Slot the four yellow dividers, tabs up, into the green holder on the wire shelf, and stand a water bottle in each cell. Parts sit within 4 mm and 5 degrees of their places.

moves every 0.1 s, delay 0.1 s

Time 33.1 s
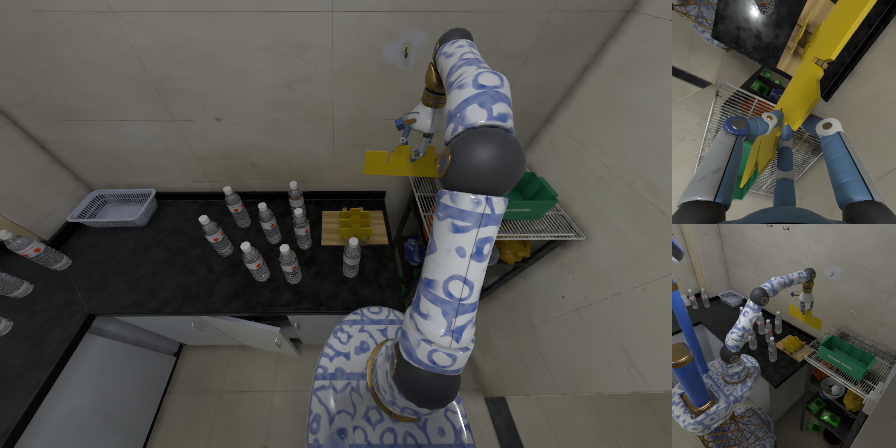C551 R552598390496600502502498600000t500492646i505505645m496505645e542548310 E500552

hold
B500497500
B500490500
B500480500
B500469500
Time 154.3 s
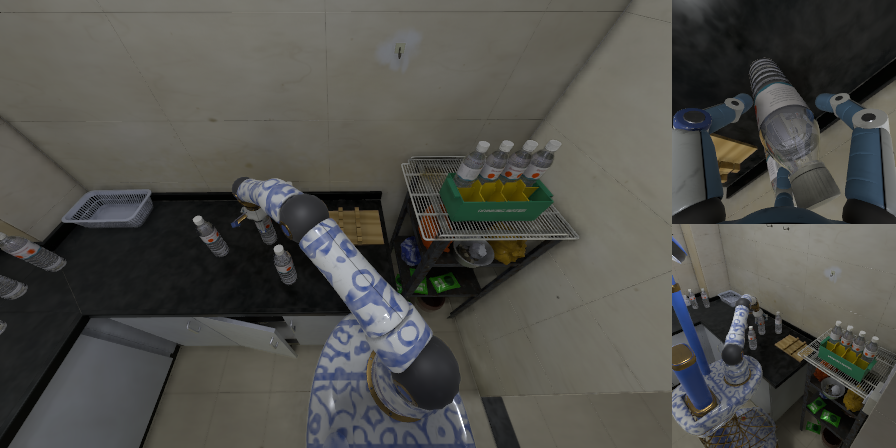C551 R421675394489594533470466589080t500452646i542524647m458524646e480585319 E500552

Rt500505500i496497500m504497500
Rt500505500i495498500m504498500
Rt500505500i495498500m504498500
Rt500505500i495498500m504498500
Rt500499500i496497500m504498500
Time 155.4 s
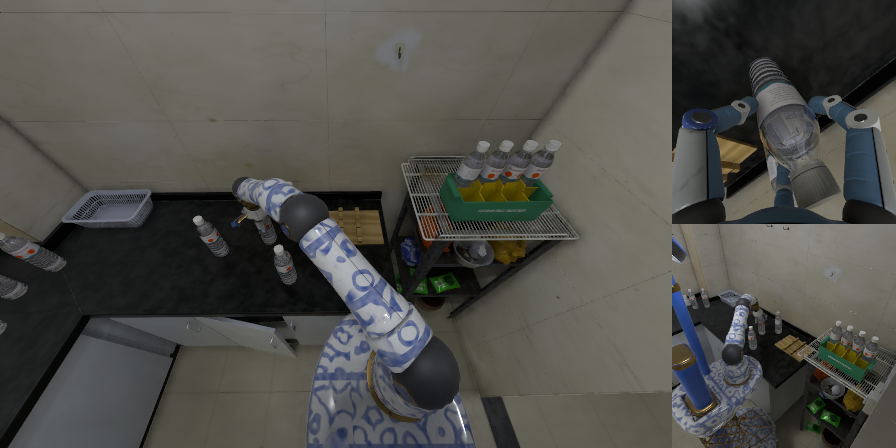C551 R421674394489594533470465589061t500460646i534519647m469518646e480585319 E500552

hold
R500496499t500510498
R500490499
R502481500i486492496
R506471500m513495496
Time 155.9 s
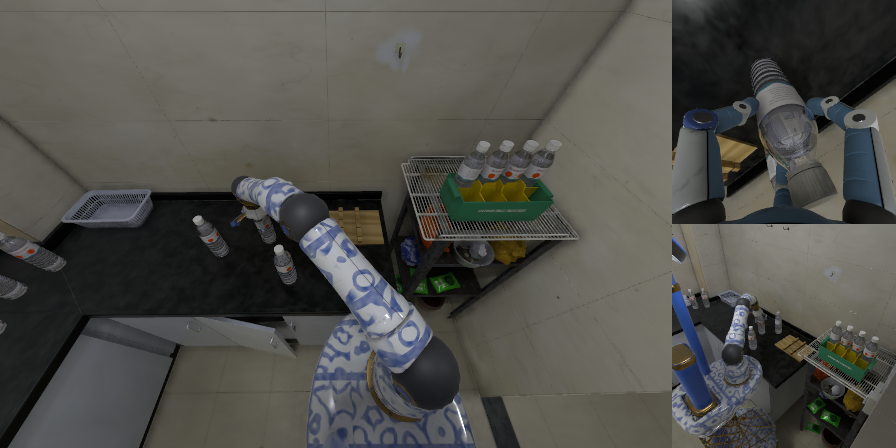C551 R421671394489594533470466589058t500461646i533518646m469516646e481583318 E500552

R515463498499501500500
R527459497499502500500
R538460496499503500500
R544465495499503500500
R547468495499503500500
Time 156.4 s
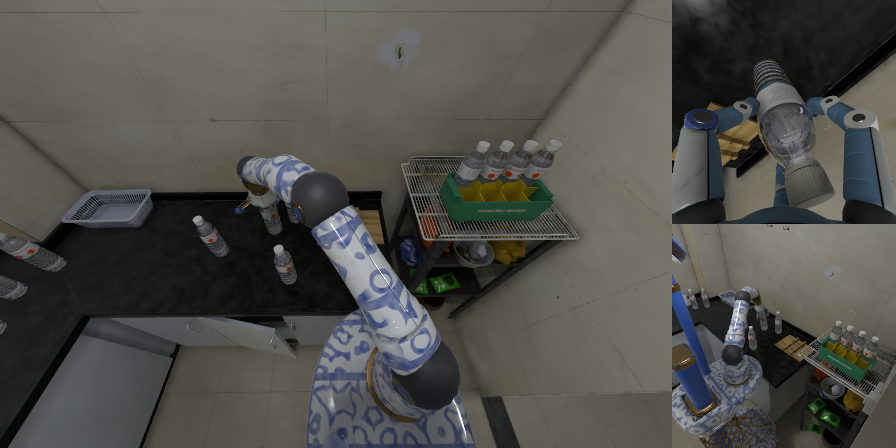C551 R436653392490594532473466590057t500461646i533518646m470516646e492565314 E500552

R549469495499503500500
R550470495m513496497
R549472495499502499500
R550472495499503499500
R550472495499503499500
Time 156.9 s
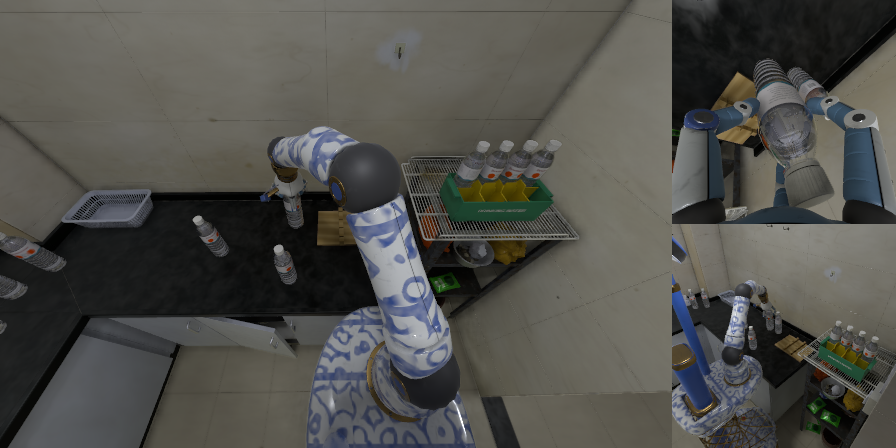C551 R459640390491594532477467591057t500461646i533518646m470516646e505552308 E500552

R551473495499503500500
R551473495499503500500m514497496
R551474496499503499500
R551474496499503499500
R551474496499503500500
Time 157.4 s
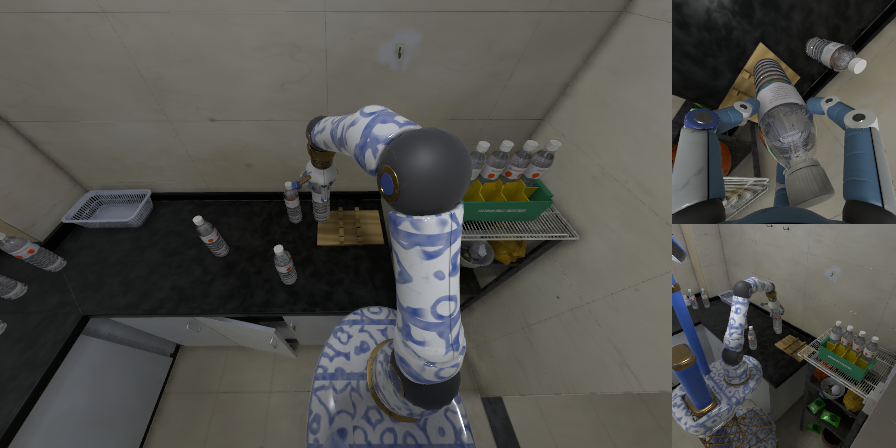C551 R486627388493595531481468593057t500462646i533518647m470517646e519541299 E500552

R551474495499503500500
R551474495499503499500
R550474495499503499500
R550475495499503500500
R550475495499504500500
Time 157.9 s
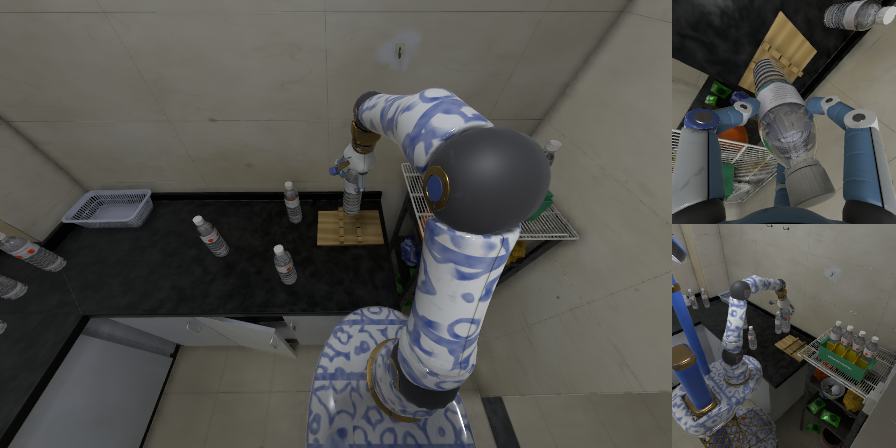C551 R513614385495595530486470594057t500462646i533518647m470517646e529536289 E500552

R550475495499504499500i485494496m513496496
R551474495499504499500
R550475495499503500500
R550475494499503500500
R551476494499504499500
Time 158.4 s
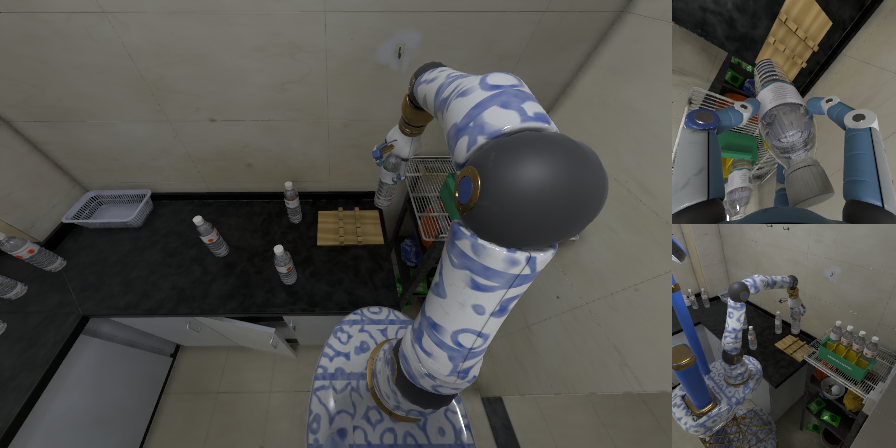C551 R540602383497596529492471595057t500462646i533518647m470517646e534534284 E500552

R551476493499504499500
R550477493499503500500
R551477493500503500500
R552477494500504499500
R553478494499504499500
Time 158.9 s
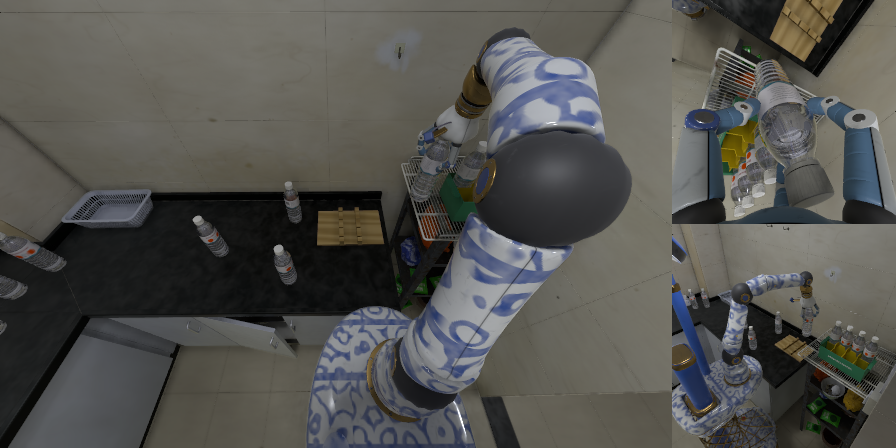C551 R569589379499596528499472596057t500462646i533518647m470517646e541535286 E500552

R553481495499503499500
R554483497500503499500
R551486499
R547489500500502500500
R539493501499502500500
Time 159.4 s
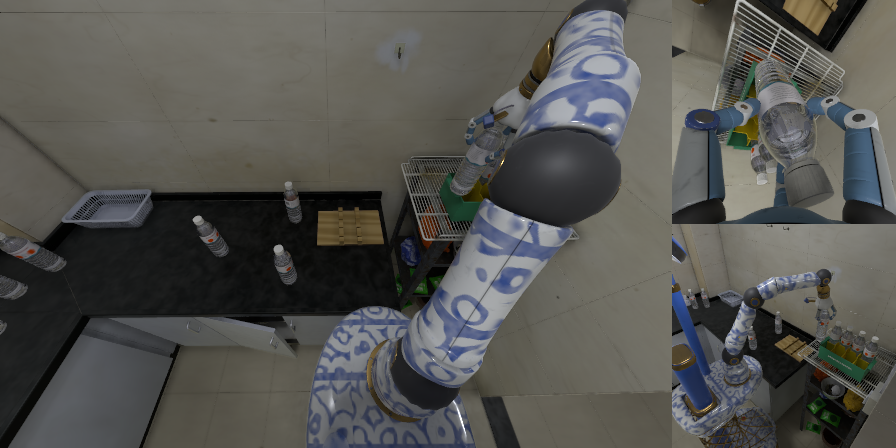C551 R594581377501596526502473596057t500462646i533518647m470517646e549539294 E500552

R527496502
R515497502i484494496m514497496
R506498500
hold
hold
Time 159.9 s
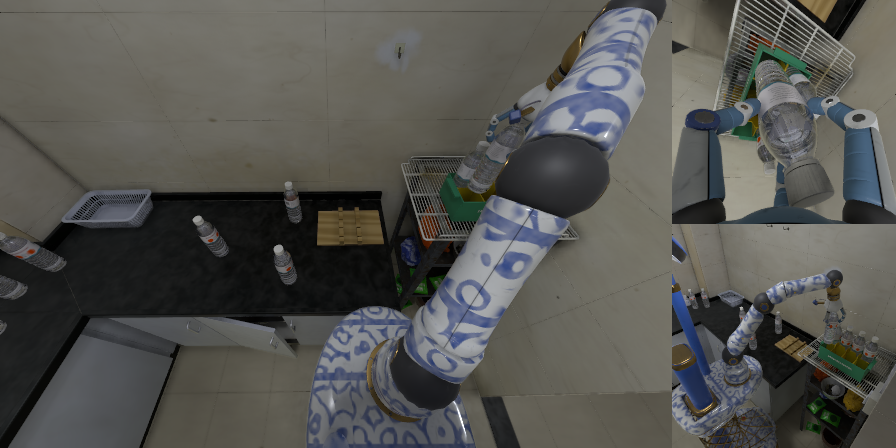C551 R605581378501597526504474597057t500463646i533519647m471517646e557545301 E500552

hold
hold
R500502503501501499500
R501508507
R501513506
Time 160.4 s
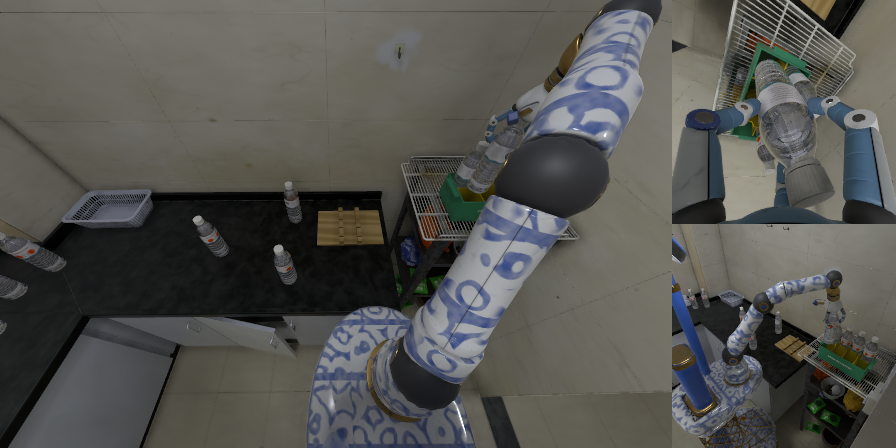C551 R605582380502596526504474596057t500463646i533519647m471517646e557545301 E500552

R501516503
R500517500
R499517499
R499518499
R500521499
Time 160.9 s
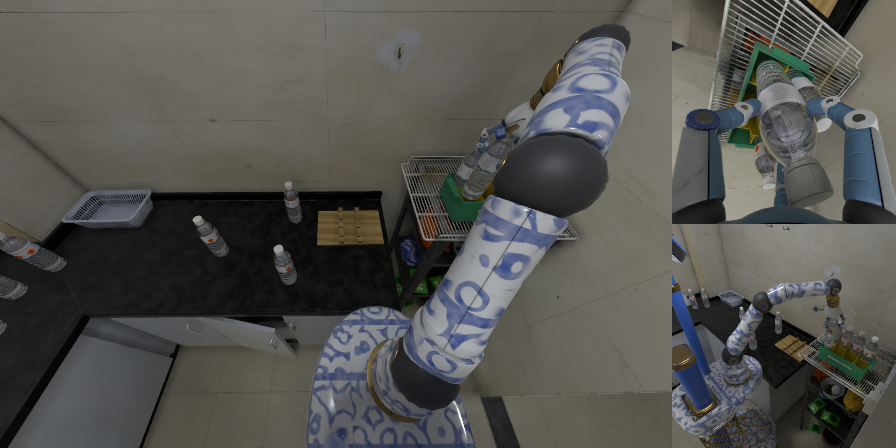C551 R605592381502596527504473596057t500463646i533519647m471518646e555544300 E500552

R500530499
R501542502
R500540504i488491496m507495498
R500543505i489487496m506490497
R502544509
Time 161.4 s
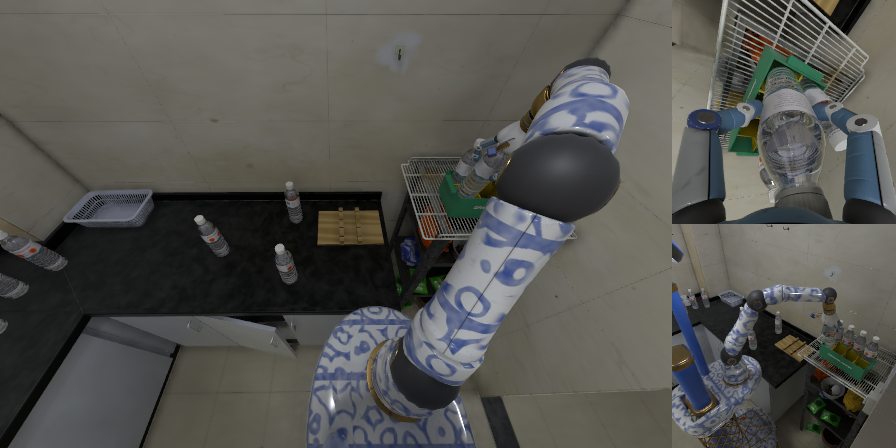C551 R606600381503595532504467594057t500468645i529530645m474525645e555542299 E500552

R503503507499500500500m508486497
hold
Ri489481497m510487497
Rt500507498i490489497m508494497
hold
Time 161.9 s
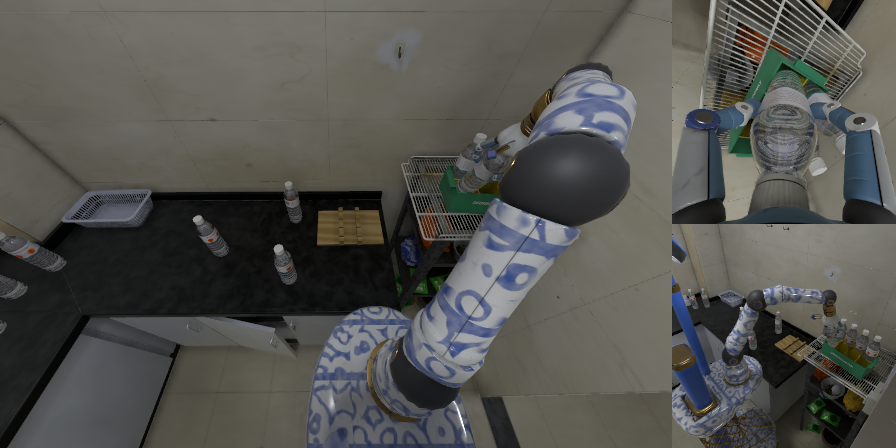C551 R606600380503594534504466594056t500463646i529524646m473518645e553541295 E500552

R500500500m508495498
R500497500
R500492500
R500484499
R500478498
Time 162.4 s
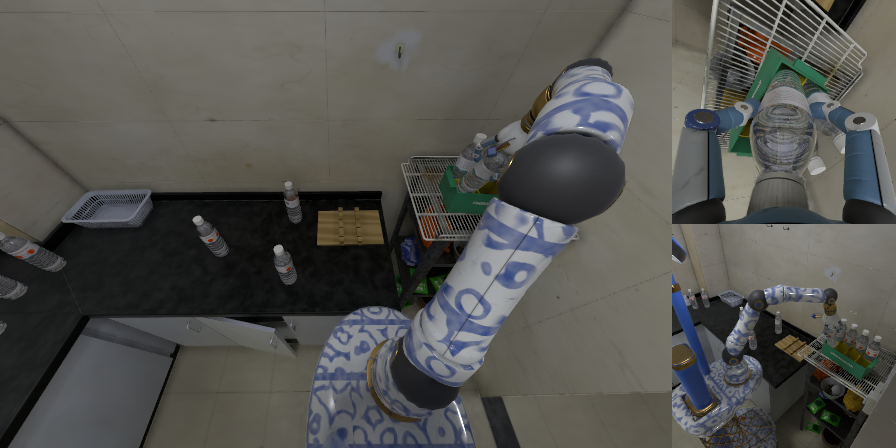C551 R606598380503595532504468595055t500462646i529522646m473518646e553542296 E500552

R500476499
R500478500
R500482500i490493497m507495498
R500485499
R500491499
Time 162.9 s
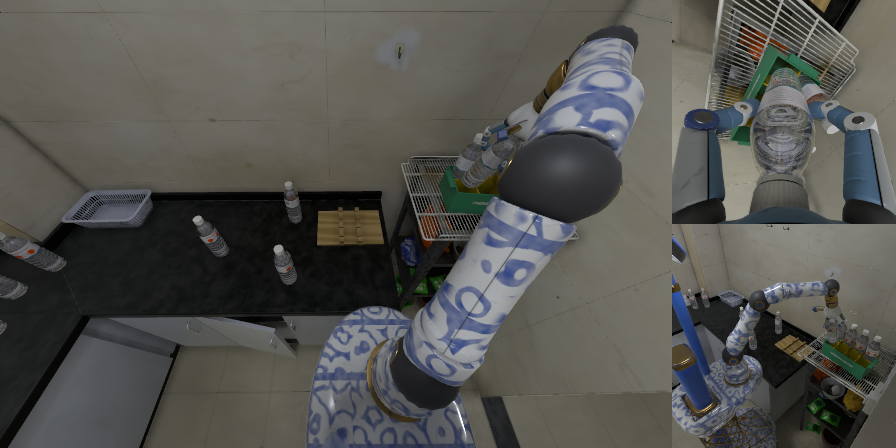C551 R606589380504595531504469595054t500462646i529522646m473517646e554542297 E500552

hold
hold
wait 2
Ri490494497m507495497
hold
R499498499
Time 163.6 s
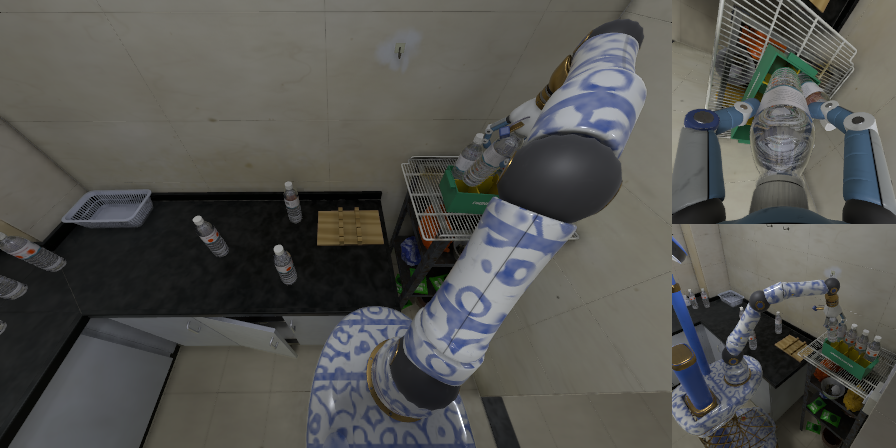C551 R606588380504595531504469595054t500462646i528522646m473517646e554542297 E500552

R497498499 B500498500
R496498499 B500496500
R495498500 B500495500
R494498500 B500494500
R492497499 B500493500
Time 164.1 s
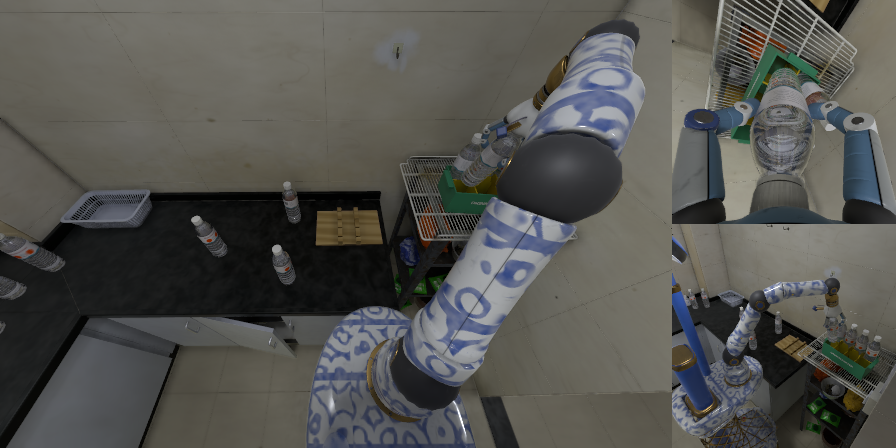C551 R604588380504595531504468595054t500462646i528522646m472516646e553542296 E500552

R491498499 B500492500
R490498499 B499490500
R488498499 B499489500
R489498498 B500488500
R487498499 B500487500
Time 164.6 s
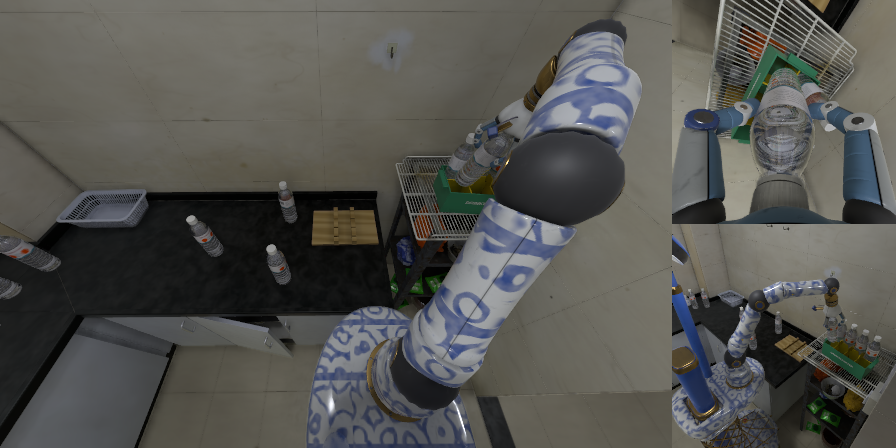C551 R598587380504595532504468595054t500462646i528522646m472516646e550540294 E500552

R485498501 B500486500
R485498499 B500485500
R485498499 B500485500
R484498500 B500484501
R483497499 B500484500
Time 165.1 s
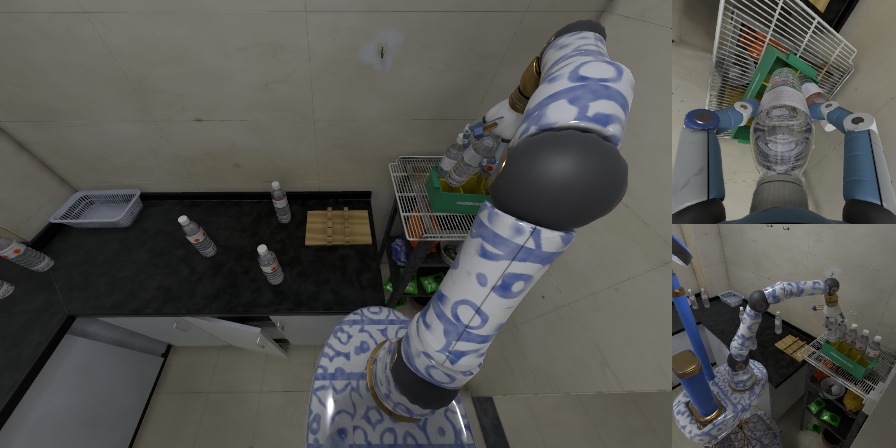C551 R591588380504595532504468595054t500462646i528522646m472516646e547538291 E500552

R482498499 B500483500
R483498499 B500483500
R483498499 B500482501
R483498499 B500482500
R483498499 B500483500
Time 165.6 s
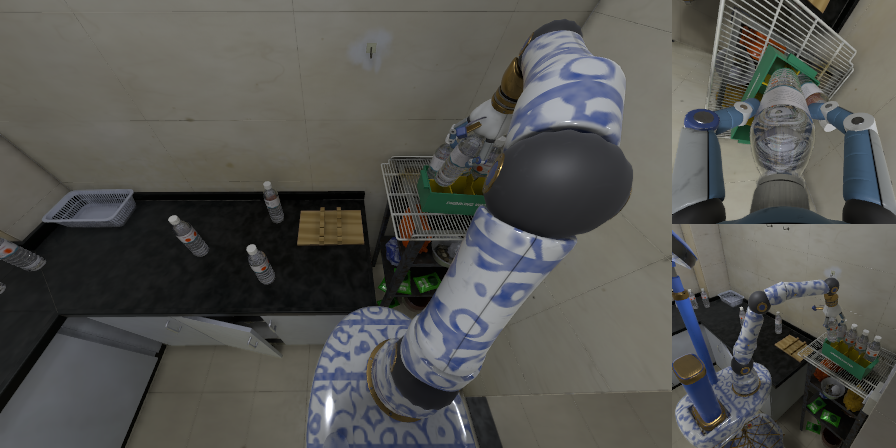C551 R581587380504595532504468595054t500462646i528522646m472516646e543536288 E500552

R482498499 B500483500
R483498499 B500483501
R484497499 B500483500
R484498499 B500484500
R484498500 B500485500
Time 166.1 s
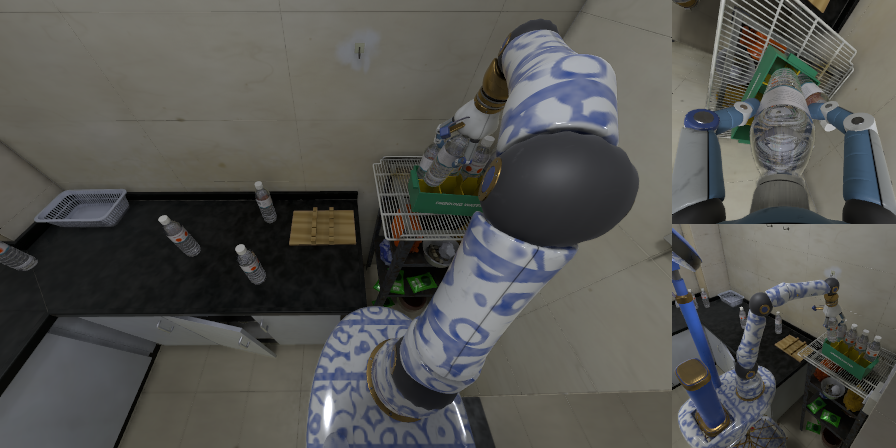C551 R572587380504595532504468595054t500462646i528522646m472516646e540535285 E500552

R485498500 B500486500
R487498499i490495497 B500486500
R487498499 B500487500
R488498499 B500488501
R489498499 B500489500
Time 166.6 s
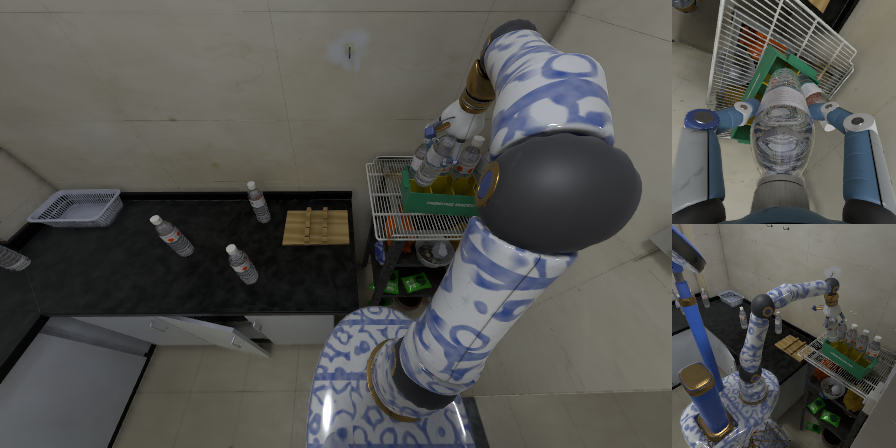C551 R565587380504595532504468595054t500462646i527523646m472516646e538534283 E500552

R490498499 B500490500
R492498499 B500492500
R492498499 B500493500
R494498499 B500494500
R496498500i492493497 B500495500
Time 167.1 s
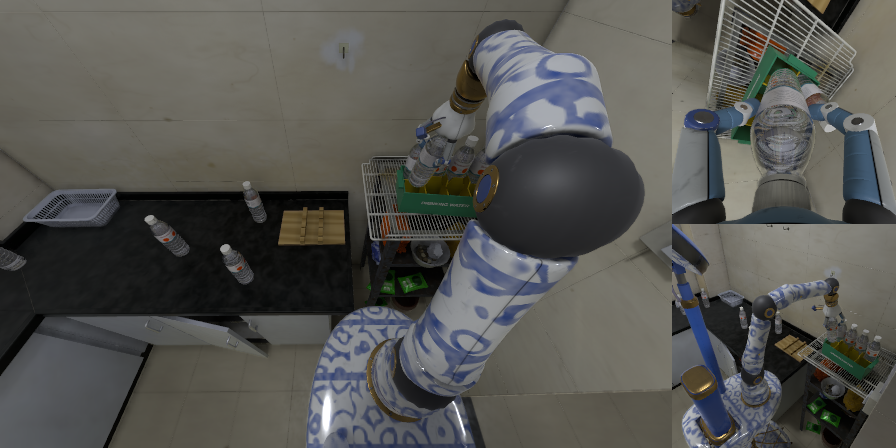C551 R561588380504595532504468595054t500462646i527523646m472516646e538534282 E500552

R497498500 B500497500
B500498500
hold
hold
hold
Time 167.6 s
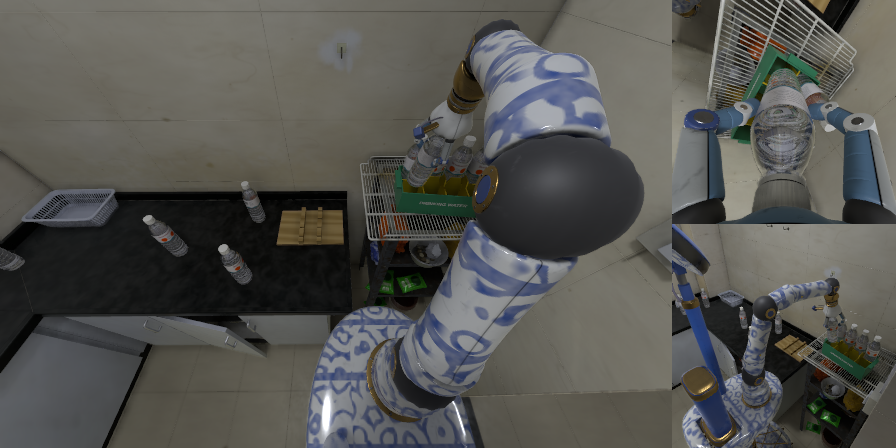C551 R560588380504595532504468595054t500462646i527523646m472516646e537534282 E500552

R499498499
hold
hold
R500497503497502500500
R500496506493504501500
R499496511490506501500
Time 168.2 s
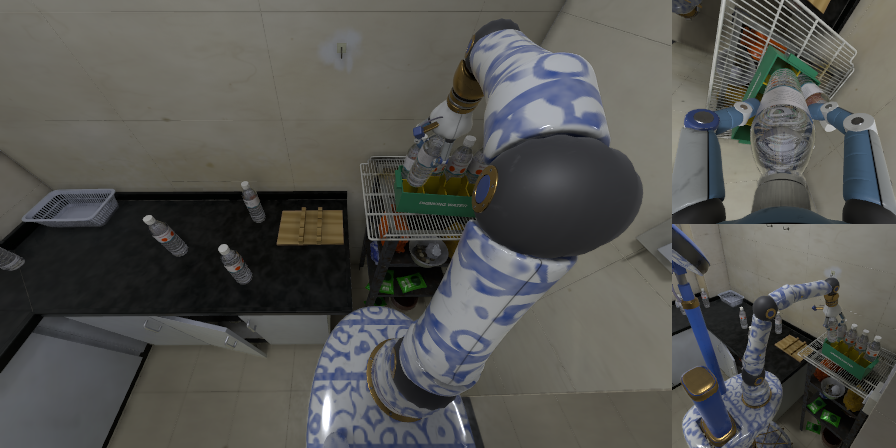C551 R560587381504596529506471596054t500462646i527523646m472516646e538535286 E500552

R499496514488507501500
R500498517487508501500
R501501518487508501500m509496498
R502502516489507501500
R501501512492505501500
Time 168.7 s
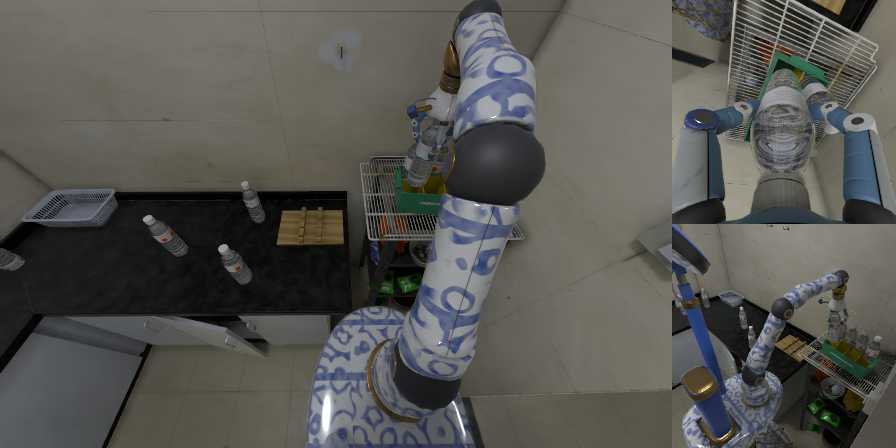C551 R560587388504600506520494598054t500462646i527523646m472517646e541547309 E500552

R500500506496503500500
hold
hold
R500497499
hold
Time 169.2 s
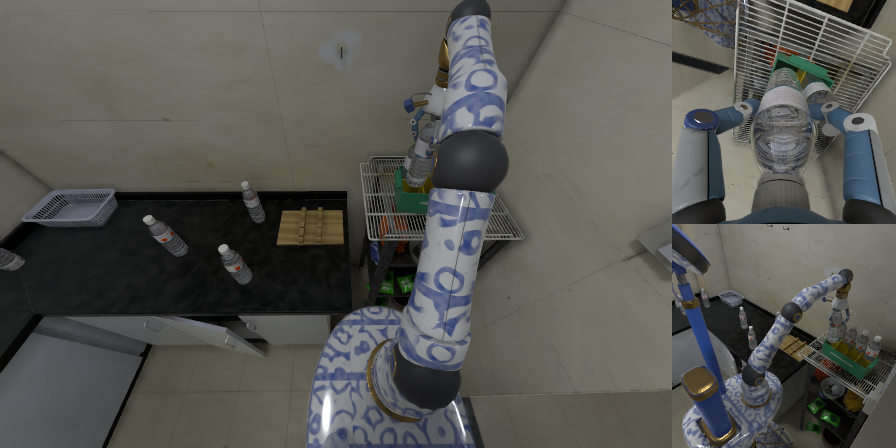C551 R560588390504600500524499597054t500462646i528523646m473517647e541551315 E500552

hold
hold
R501500501500500501500
R502503503
R502506502500499501500
R501508501
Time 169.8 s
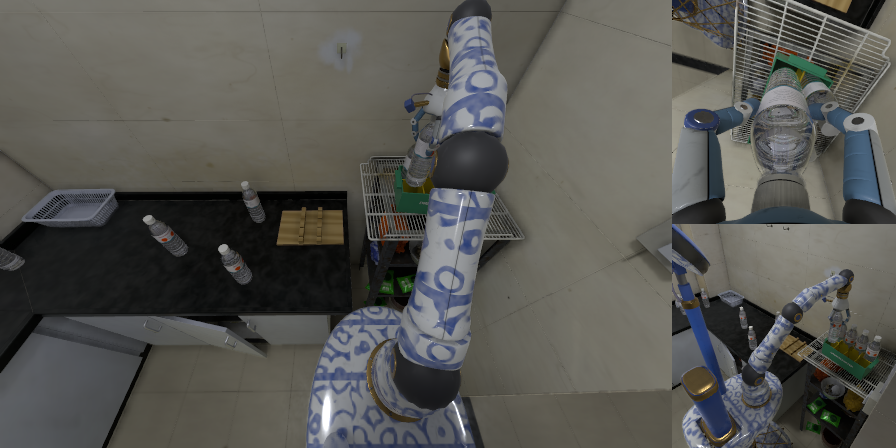C551 R561589391503600500523499597054t500462646i528523646m473517647e542552315 E500552

R500508499
R500508499
R500508499
R500509499
R500508499
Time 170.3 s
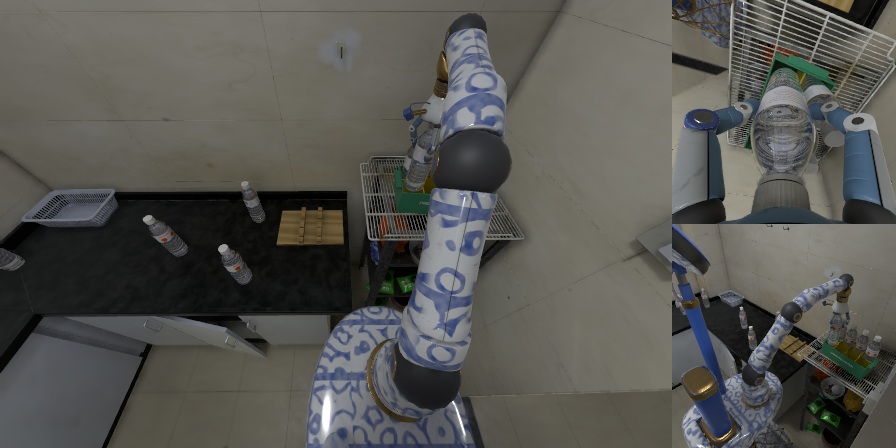C551 R561594391503600500523499597054t500462646i528523646m473517647e542551314 E500552

R500506499
R500502500
R500500500
hold
hold
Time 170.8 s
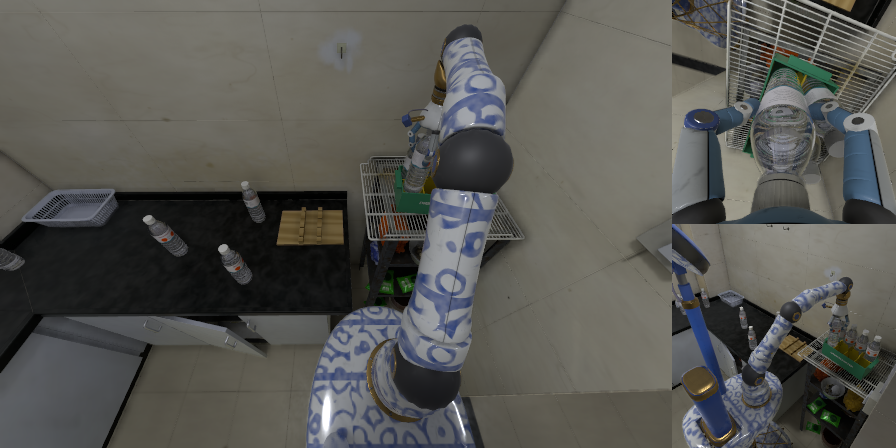C551 R561598391503600500523499597054t500462646i528523646m473517647e541550313 E500552

R500502499
R500508499
R500516499
R500521499
R500523499
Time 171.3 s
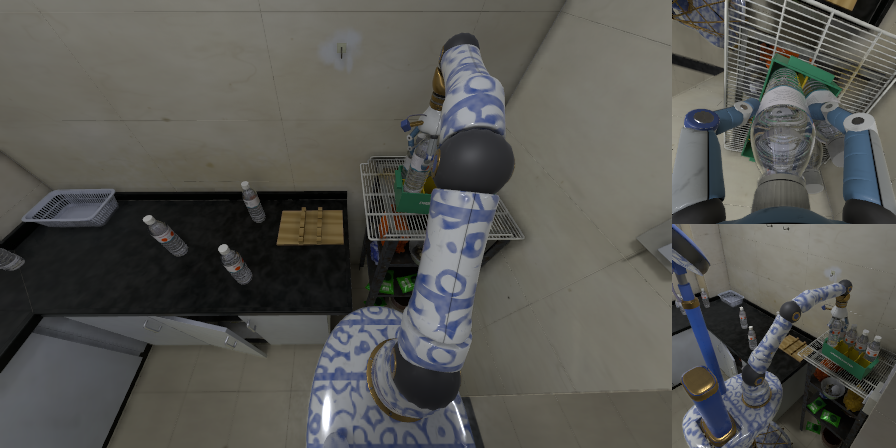C551 R561603391503600500523499597054t500462646i528523646m473517647e541549312 E500552

R500521499
R500516499
R500512499
R500509499
R500506500
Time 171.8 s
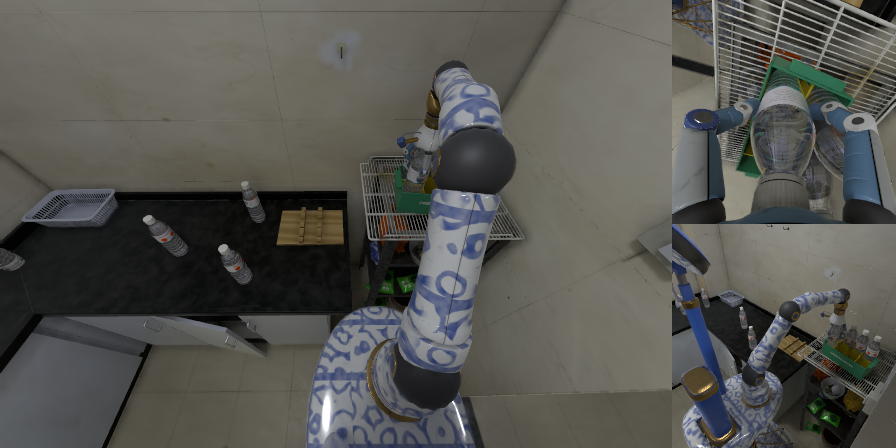C551 R561613391503600500523499597054t500462646i528523646m473517647e541549312 E500552

R500502500
hold
R500498499
R500498499500501500500i492494498m508495497
hold
